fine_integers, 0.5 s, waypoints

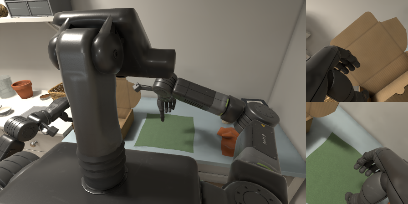R 511 -25 143, 0 0 -100, 100 5 0, 52, tips 15 14 124, 21 80 126, 4 80 125, -12 79 122, -27 82 109. L 445 348 167, 70 -13 -70, -68 17 -71, 52, tips 15 -14 124, 21 -80 125, 4 -80 125, -12 -80 122, -27 -82 109. Base. Camera -103 -110 567, 85 18 -50, 18 -98 -4
51149,-2482,14269,-21675,-22741,-3,5156,1508,1365,12439,2095,8036,12563,407,8008,12541,-1240,7931,12173,-2727,8226,10928,44542,34757,16681,-15626,19664,-7922,5155,1516,-1365,12439,2094,-7991,12524,411,-8049,12540,-1241,-7986,12164,-2726,-8184,10912,0,0,0

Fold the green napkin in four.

53794,-9295,10568,-21107,-23188,-29,4766,1508,1465,12439,2095,7835,12563,407,7808,12541,-1243,7850,12171,-2717,8153,10941,51250,17283,15694,-14907,24163,-5044,4796,1469,-1524,12456,2091,-7846,12582,414,-7882,12583,-1243,-7907,12162,-2721,-8096,10914,1,-5,1
